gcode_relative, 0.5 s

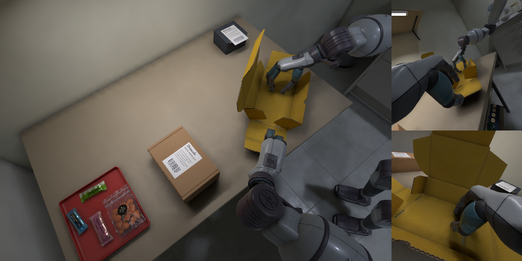R 746 -167 24, 9 35 -93, 100 -3 9, 24, tips 23 37 152, 30 83 154, 6 81 152. L 748 166 106, -1 -48 -87, -1 87 -48, 40, tips 21 -27 153, 30 -88 155, 6 -88 154. Base. Camera 867 478 776, 18 -42 -89, -95 -31 -4

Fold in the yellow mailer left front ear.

T1 G91 G1 X0.0 Y0.0 Z0.0 A0.0 B0.0 C0.0 S29.9
T2 G91 G1 X0.0 Y1.4 Z-31.4 A-0.9 B-0.2 C0.0 S40.8
